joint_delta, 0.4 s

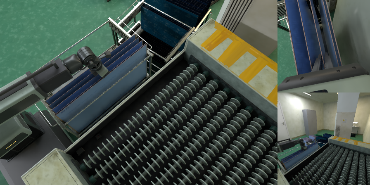R joints -84 108 2 -76 -6, 119 687 742, 0 24 -97, 100 0 0, 12. Torso joints 490. Camera 663 463 1737, -31 26 -91, 68 73 -2

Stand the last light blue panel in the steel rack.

R502470521674490500 T501
